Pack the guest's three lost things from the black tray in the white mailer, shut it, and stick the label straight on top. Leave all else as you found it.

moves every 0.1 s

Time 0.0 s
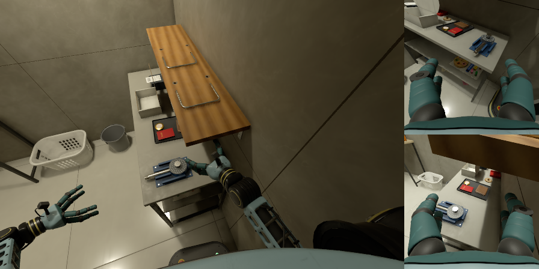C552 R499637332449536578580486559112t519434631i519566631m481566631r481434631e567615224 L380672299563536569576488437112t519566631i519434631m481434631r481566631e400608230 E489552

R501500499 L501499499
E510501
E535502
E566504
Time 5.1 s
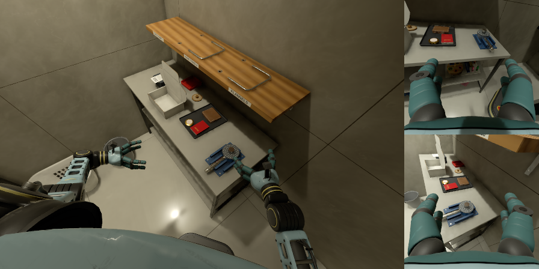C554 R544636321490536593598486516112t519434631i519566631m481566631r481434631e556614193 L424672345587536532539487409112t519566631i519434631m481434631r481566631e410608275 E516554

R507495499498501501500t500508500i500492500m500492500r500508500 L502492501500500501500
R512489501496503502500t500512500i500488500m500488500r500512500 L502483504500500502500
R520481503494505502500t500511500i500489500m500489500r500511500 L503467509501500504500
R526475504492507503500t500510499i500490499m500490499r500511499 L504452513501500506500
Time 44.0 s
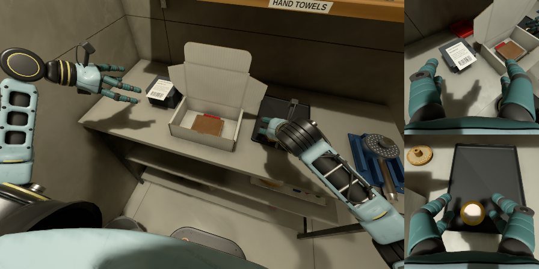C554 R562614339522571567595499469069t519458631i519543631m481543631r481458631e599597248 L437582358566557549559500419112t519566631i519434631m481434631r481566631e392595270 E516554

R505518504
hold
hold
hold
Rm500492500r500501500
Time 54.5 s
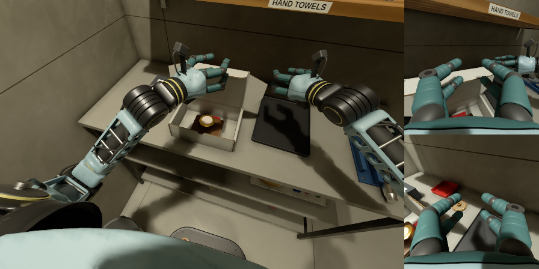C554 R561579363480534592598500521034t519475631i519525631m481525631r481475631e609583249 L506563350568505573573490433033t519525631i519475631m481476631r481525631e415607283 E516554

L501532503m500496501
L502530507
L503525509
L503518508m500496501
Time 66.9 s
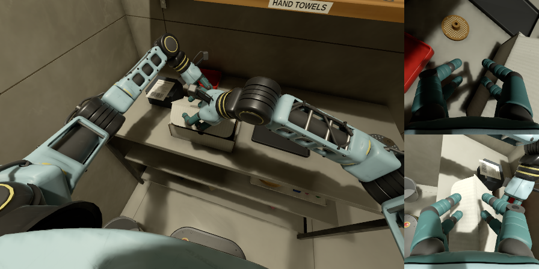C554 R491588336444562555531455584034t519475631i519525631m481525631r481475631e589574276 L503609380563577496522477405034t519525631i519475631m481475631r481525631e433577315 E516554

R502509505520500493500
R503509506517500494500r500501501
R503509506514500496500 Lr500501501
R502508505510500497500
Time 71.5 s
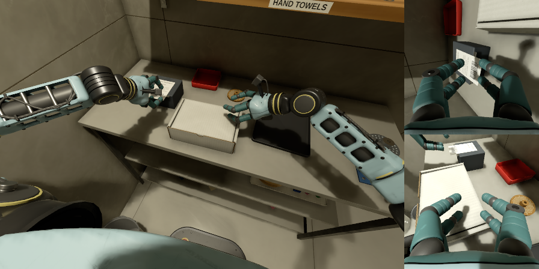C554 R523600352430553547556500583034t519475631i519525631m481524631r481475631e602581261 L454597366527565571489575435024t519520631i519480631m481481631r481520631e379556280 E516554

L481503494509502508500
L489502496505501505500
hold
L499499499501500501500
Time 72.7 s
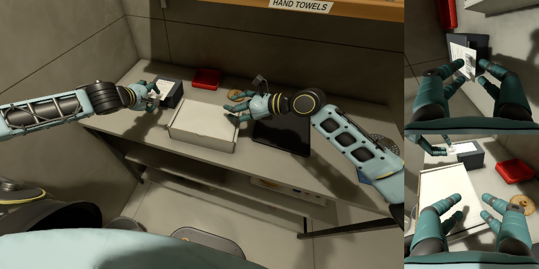C554 R523600352430553547556500583034t519475631i519525631m481524631r481475631e602581261 L451604369524562575482578441024t519520631i519480631m481481631r481520631e379558280 E516554

L503507508
hold
hold
hold
Lt500492500i500508500m500507501r500492500
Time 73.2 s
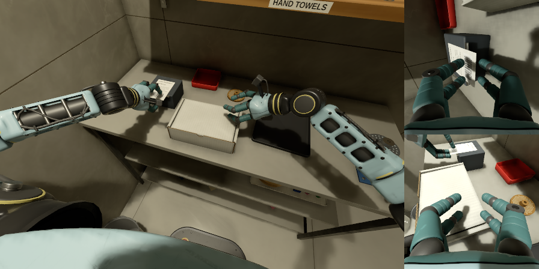C554 R523600351430553547556500583034t519475631i519525631m481524631r481475631e602581261 L451606372524562575482578441024t519520631i519480631m481481631r481520631e380561282 E516554

Lt500485498i500511498m500510498r500489498
Lt500484497i500511497m500511497r500488497
Li500512496m500512496r500488496
Li500510497m500510497r500490497
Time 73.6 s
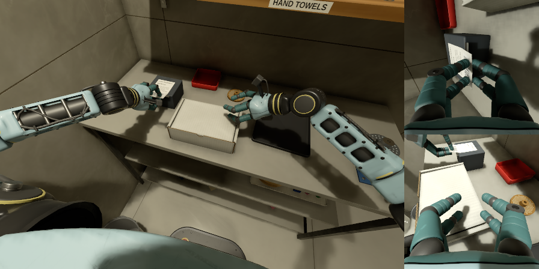C554 R523600352430553547556500583034t519475631i519525631m481524631r481475631e602581261 L451606372524562575482579441000t519505629i519490629m481490629r481508629e380561282 E516554

Lt500495499i500511497m500510498
Lt500493498i500511496m500510497r500490497
Lt500490496i500511495r500488495
Lt500488494r500487493
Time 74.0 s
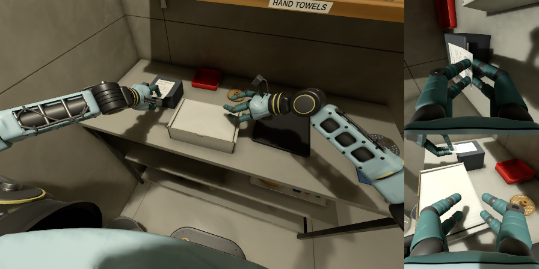C554 R523600352430553547556500583034t519475631i519525631m481524631r481475631e602581261 L451606372524562575482579441000t519505630i519492630m481492630r481506629e380561282 E516554

Lt500486493r500487493
Lt500485491r500487493
hold
hold
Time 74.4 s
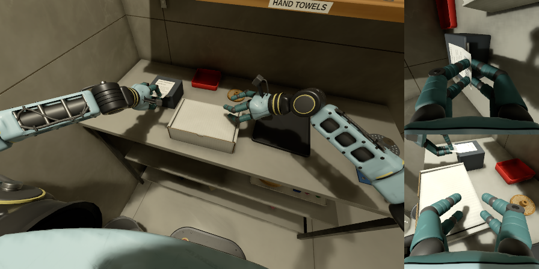C554 R523600352430553547556500583034t519475631i519525631m481524631r481475631e602581261 L451606372524562575481579441000t519503629i519490630m481491630r481504628e380561282 E516554

L500496498500500500500
L500491497t500500499r500495497
L500486496r500493495
L499481495r500492495
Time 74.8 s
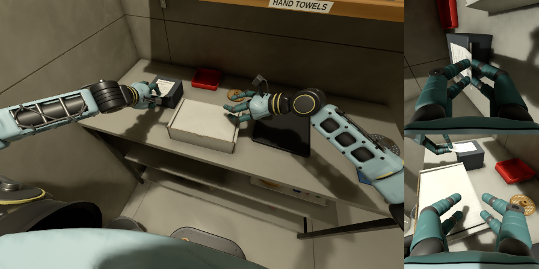C554 R523600351430553547556501583034t519475631i519525631m481524631r481475631e601581261 L451604371523562575481579441000t519505629i519492629m481492630r481504628e380560281 E516554

L499477494t500497498r500489494
L499475495t500494497i500508496r500487493
L499473495t499492496
L499470495
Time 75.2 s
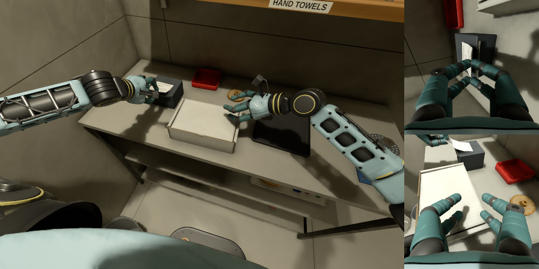C554 R523600352430553547556500583034t519475631i519525631m481524631r481475631e602581261 L451596370523562575482579441000t519505629i519493629m481492630r481504628e379556280 E516554

L499466493
L501463492
L508467490501500500500
L518475488
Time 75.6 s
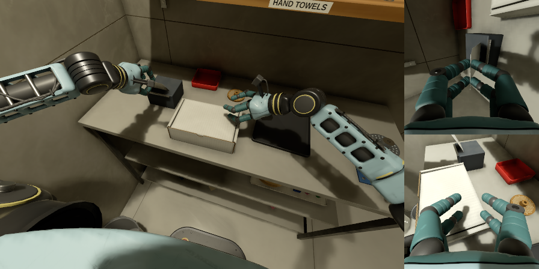C554 R523600352430553547556500583034t519475631i519525631m481524631r481475631e602581261 L451584368524562575482579441000t518505629i519493629m481492630r481503628e378552279 E516554

L532485483502500499500
L545492479503500499500
L554496473504499499500e529547537
L558497470504499499500
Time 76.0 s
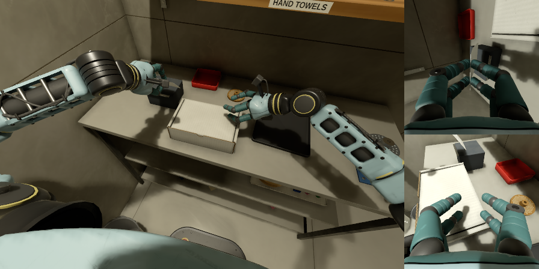C554 R523600352430553547556500583034t519475631i519525631m481524631r481475631e602581261 L464581361524559577482580443000t518505629i519492629m481492630r481503628e384563287 E516554

L559496467504499499500
L559497465504500499500
L557497464503500499500
L554497465503500499500
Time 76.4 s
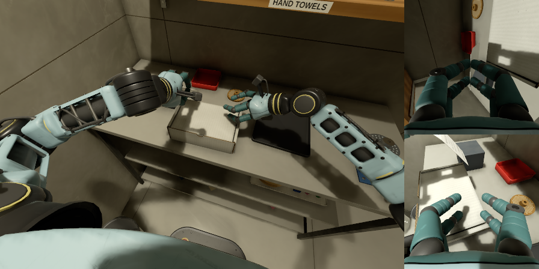C554 R523600351430553547556500583034t519475631i519525631m481524631r481475631e601581261 L484580350524556580484583447000t518504629i519492629m481492630r481503628e401578301 E516554

L546499469503499499500
L537503474e544512518
L524510483
L512515491
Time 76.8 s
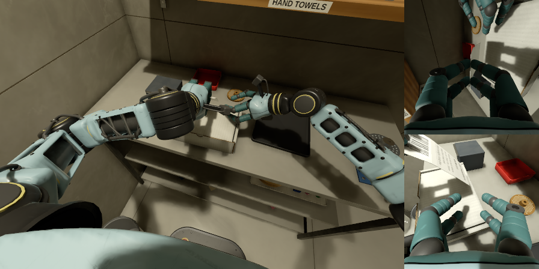C554 R523600351430553547556500583034t519475631i519525631m481524631r481475631e601581261 L498581341523553581485585449000t518504629i519492629m481492630r481503628e417583308 E516554

L504513496
hold
hold
hold
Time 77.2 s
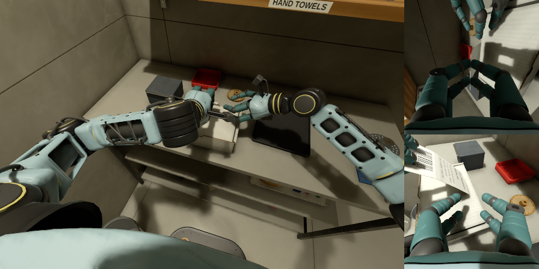C554 R523600351430553547556500583034t519475631i519525631m481524631r481475631e601581261 L499584340523553581485585449000t518504629i519492629m481492630r481503628e417585307 E516554

hold
R499498498 L500509498502499499500
R498497497 L500518496504498498500
R498497497501500500500 L500524494504498499500
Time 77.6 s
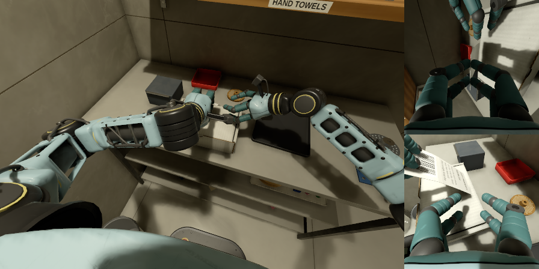C554 R523599351430553547556500583034t519475631i519525631m481524631r481475631e601581261 L499586340523552583486586450000t518504629i519492629m481492630r481503628e416586306 E516554

L499524493
L498522493499499500500
R499499500 L498520492496500501500
R494499505 L497519491493500502500
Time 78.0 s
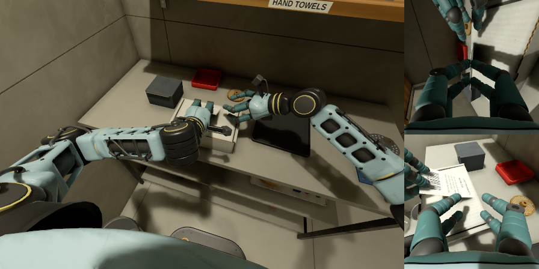C554 R522599351430553547556500583034t519475631i519525631m481524631r481475631e602581261 L499594338522551583487586450000t518504629i519492629m481492630r481503628e415589303 E516554

R487499511 L498517491491500503500
R477499517 L498517492489500503500
R469499521 L498516494489500502500e501500500
R465501521 L498510496492500502500
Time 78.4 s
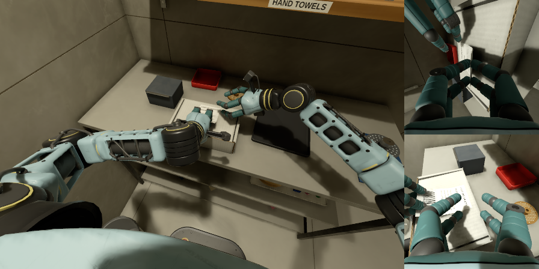C554 R516599356429553547556500583034t519475631i519525631m481524631r481475631e596581267 L498601335520561576484579441000t518504629i519492629m481492630r481503628e415590302 E516554

R466503517
R474505511
R484508505
R492510501
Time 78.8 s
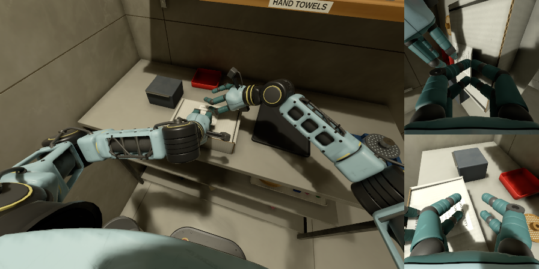C554 R506601361429553547556500583034t519475631i519525631m481524631r481475631e588582272 L498602335520564574483577438000t518504629i519492629m481492630r481503628e415590302 E516554

R497510499 L501500499
R499508499r500500501
hold
Rr500498502
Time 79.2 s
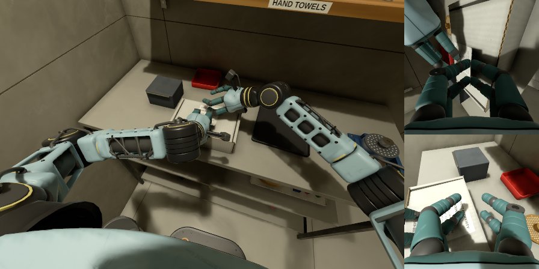C554 R506602362429552547556500583034t519475631i519525631m481524631r481477630e587583273 L498602335520564574483577438000t518504629i519492629m481492630r481503628e415590303 E516554

Rr500497502
hold
R500507500r500497502 Lt500508503i500493500m500493500r500509502
Rr500496502 Lt500515502i500494499m500494499r500508501
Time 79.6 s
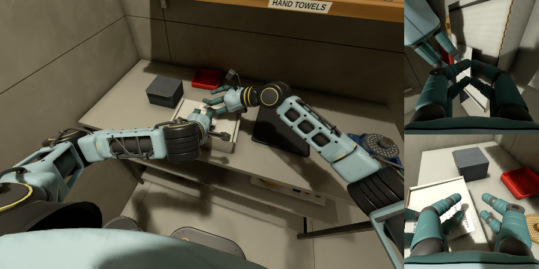C554 R506602362429552547556501583034t519475631i519525631m481524631r481477630e587582273 L498602336519564574483577438000t518505629i519492629m481491630r481504628e415590303 E516554

Lt500514501r500507500
L500500500t500513500i500494499m500494499r500506499
Rr500495502 Lt500513499i500492500m500492500r500506499
Lt500516500i500491501m500490501r500507500
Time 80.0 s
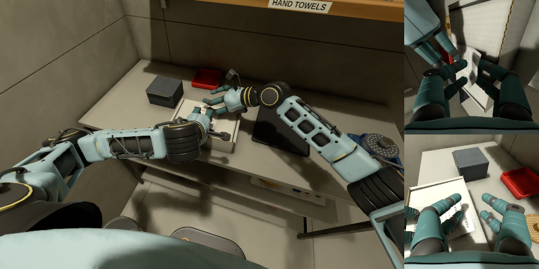C554 R506602362429552547556501583034t519475631i519525631m481524631r481476630e587582273 L498602336519564574484577438019t518520630i519484628m481484629r481515629e415590303 E516554

Lt500518500i500490501m500490501r500509500
Rr500495502 Lt500518502i500490501m500489501r500511502
Rr500495503 Lt500516503i500491500m500491500r500510502
Lr500506502
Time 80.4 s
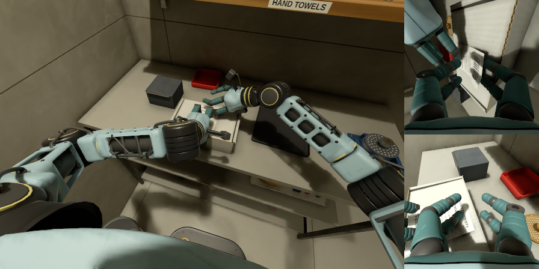C554 R506602362429552547556501583034t519475631i519525631m481524631r481476631e587582273 L498602336520564575484577438038t518528630i519473629m481472630r481525630e415590303 E516554

Lr500500502
Lr500493501
Rr500494502 Lr500491500
Lr500493500
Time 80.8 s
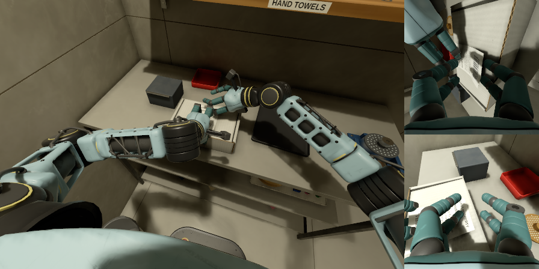C554 R506602362429552547556501583034t519475631i519525631m481524631r481476632e587583273 L498601336520564575484577438042t518528631i519470629m481469630r481522632e415590304 E516554

Rr500493501 Lt501496500i500504502m500505501r500500499
L499503500498500501500i500510502m500511501
L499501500497500501500t501496500
Rr500493502 L498498499496500501500t500496501i500504501m500504501r500501500
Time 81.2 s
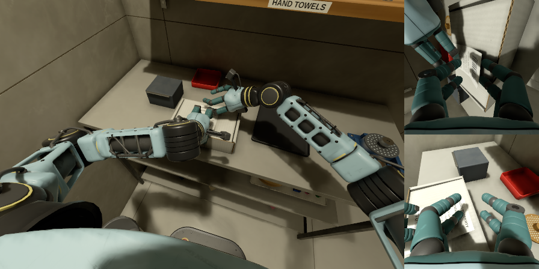C554 R506602362429552547556501583034t519475631i519525631m481524631r481475631e587582273 L498602335519565573484576437031t519524631i519477631m481477631r481521631e415590303 E516554

L498497496496500501500t500500501r500499500
L497497494496500501500t500495498i500508497m500508497r500489497
L497497492496500501500t500488495i500520492m500520492r500479491
L496497491496500501500t500482493i500527488m500527488r500474488
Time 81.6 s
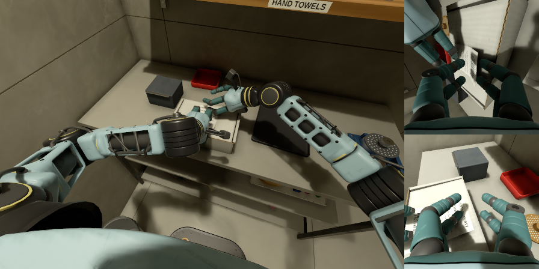C554 R506602362429552547556501583034t519475631i519525631m481524631r481475631e587582273 L497601334519569570483573433017t519518629i519484629m481484629r481513629e416590304 E516554

L496497492496501502500t500487496i500518493m500519493r500483493
L497496492495501502500t500508504i500487506m500488505r500515506
Rr500493501 L497494493495501502500
L497495495
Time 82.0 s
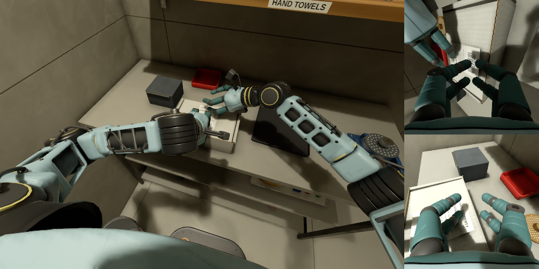C554 R506602362429552547556501583034t519475631i519525631m481524631r481475631e587582273 L496600331518573566480569430012t519516630i519488629m481487629r481513629e416590304 E516554

L498497498m500493502
L499499499499500500500
Rr500493502 L500500500
Li500499500
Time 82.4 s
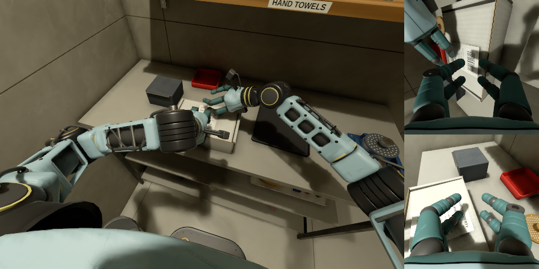C554 R506602362429552547556501583034t519475631i519525631m481524631r481475631e587582273 L496599330518574565480567429023t519520631i519481631m481480631r481520631e417589305 E516554

R500506499
R507499498e507496498 L500500502500501500500
R517493495 L500499506
R533491488 L503497513
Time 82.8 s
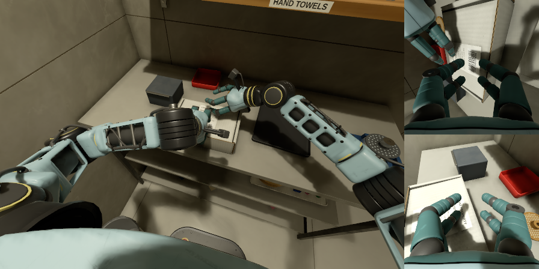C554 R509601361430553547556501583034t519475631i519525631m481524631r481470632e589581272 L496599331519574564479567429023t519520631i519480631m481480631r481520631e417589304 E516554

R546491479r500499500 L506496520
R547497469500500500500r500504499 L510496531
R539502463500500500500r500506499 L513497540
R522507466r500505499 L514500548500500500500
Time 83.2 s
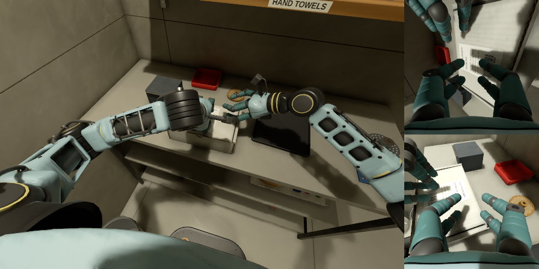C554 R524600351430553548557500583034t519475631i519525631m481524631r481473632e600582262 L499598343518575564479567428023t519520631i519480631m481480631r481520631e418588306 E516554

R508509473 L514503551499500500500e513491510
R500509483 L513506548498500500500
R498507491 L511509541498500500500
L508511527
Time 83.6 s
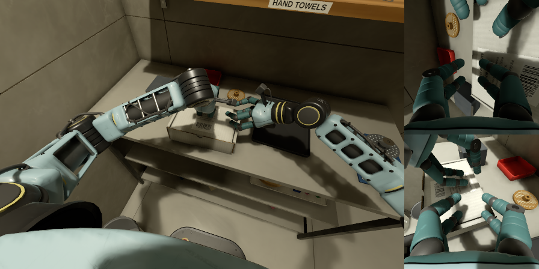C554 R525602346430552548556499583034t519475631i519525631m481527631r481474631e605583256 L504601358518576562479564426023t519520631i519480631m481480631r481520631e424586309 E516554

L504512515500501500500
Rm500497500 L500509500
L497506490
R500505499m500496500 L495504482
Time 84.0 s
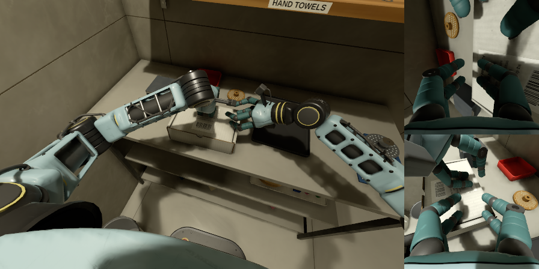C554 R524602346430552548556498583034t519475631i519525631m481528631r481474631e605583256 L504603359518576562479565427021t519517630i519480631m481480631r481517630e424586309 E516554

Rm500495500 L493503477t500503501r500504501
L492503474t500505501
Rm500495499 L492503473r500506501
Rm500495499 L492502472t500506501
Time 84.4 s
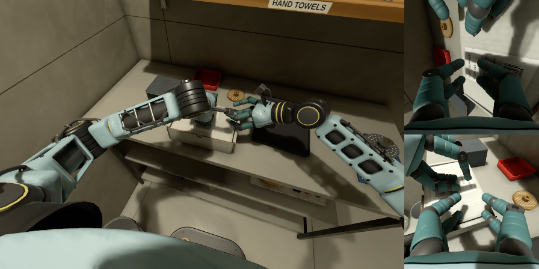C554 R525602346430552549556498583034t519475631i519525631m481527631r481474631e605583256 L501603351519576562479565427021t519517630i519480631m481480631r481517630e421588307 E516554

Rm500494499 L492502472t500506502r500507502
L492503473t500507502r500507502
L493503474r500507502
Rm500494499 L493503476
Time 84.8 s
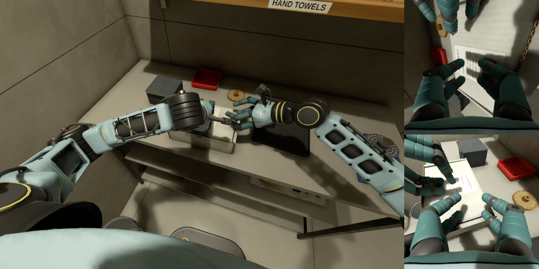C554 R525602346430552549556498583034t519475631i519525631m481527631r481474631e605583256 L499603342519576563479565427022t519518631i519480631m481480631r481518630e418589305 E516554

Rm500493499 L494503478t500507502r500507502e494501497
L495501483r500508502
R500504498 L496499486t500507502
R500498498m500492499 L496492487501500500500t500507502
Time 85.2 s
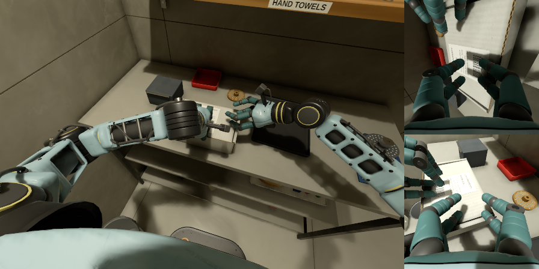C554 R525602346430552548556498583034t519475631i519525631m481527631r481474631e605583256 L497603337519576562479565427024t519521632i519480631m481480631r481521631e416589304 E516554

R500492498 L496486487503500499500
R499490498 L497487490t500504500
Rm500500499 Lt500497499r500497499
Rm500504501 L499497497t500495498r500495499
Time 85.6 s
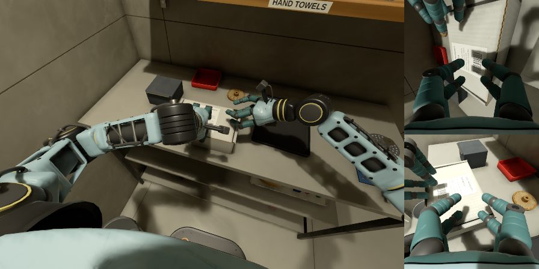C554 R524599346430553548556500583034t519475631i519525631m481520630r481474631e605582256 L496599333519574564479567429028t519524632i519480631m481480631r481524632e416589304 E516554

Rm500505501 L499499499t500495499
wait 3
Rm500501500
R499500499
hold
hold
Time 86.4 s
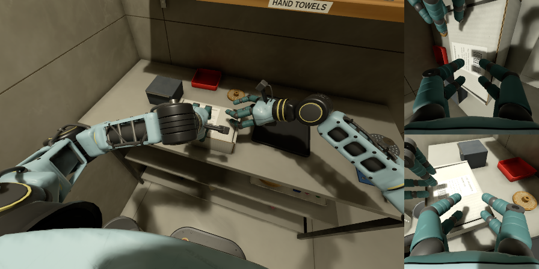C554 R524599346430553548556500583034t519475631i519525631m481525631r481474631e605582256 L496599333519574564479567429024t519520631i519480631m481480631r481521631e416589304 E516554

R500495499t500488500i500512500m500512500r500489500 L497493501t500512500i500488500m500488500r500511500
R501489499t500482500i500518500m500518500r500483500 L494487503500500499500t500523500i500477500m500477500r500522500
R505485498500502499500 L486484509499501496500
R509484497499504499500 L476486514498502492500
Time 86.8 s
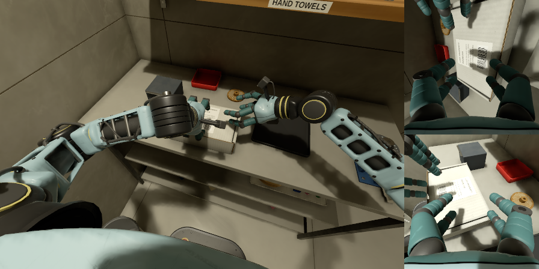C554 R525596345431553548557500582066t519458631i519540631m481540631r481460632e605581256 L493595335521574563481567428063t519541631i519461632m481461631r481539632e414587304 E516554

R515483494498506498500e511486495 L466488520497502489500
R520482493498508497500 L459487524497503487500
R522482492498508497500 L456485525497503486500
R521482492498508497500 L457482523498503487500e441453459
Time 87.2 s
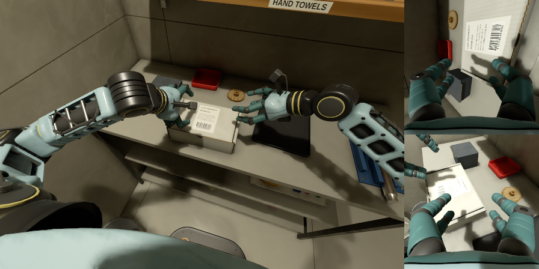C554 R532590344437556553564500577070t519457631i519543631m481542631r481458631e610576254 L480591344535573559488566426069t519543631i519458631m481458631r481542631e395580294 E516554

R516485494498506498500 L465483518499502489500
R512489495498505498500 L475486513500502492500
R507494497 L486492508500501495500
hold
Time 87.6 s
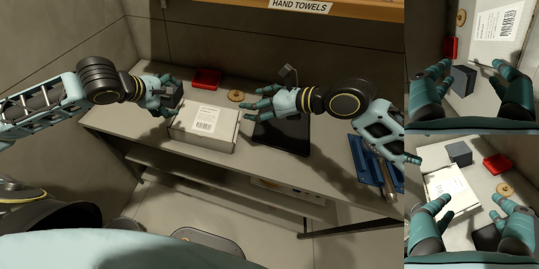C554 R536587342441559555568500573070t519457631i519543631m481543631r481458631e612573252 L472587348543569558493567426069t519543631i519457631m481458631r481542631e382565284 E516554

hold
hold
hold
hold
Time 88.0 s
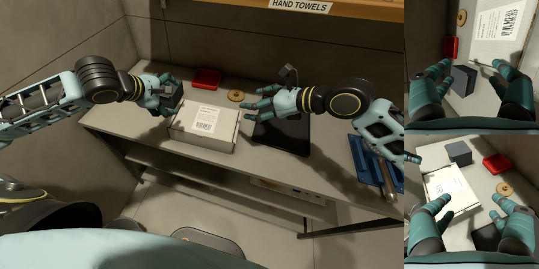C554 R536587342441559555568500573070t519457631i519543631m481543631r481458631e612573252 L472587349543569558493567426069t519543631i519457631m481458631r481542631e381564283 E516554

hold
hold
hold
hold
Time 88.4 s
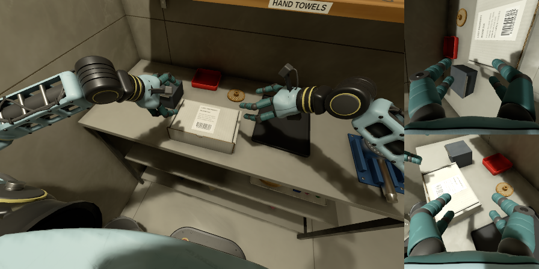C554 R536587342441559555568500573070t519457631i519543631m481543631r481458631e612573252 L472587348543569558493567426069t519543631i519457631m481458631r481542631e381564283 E516554

done
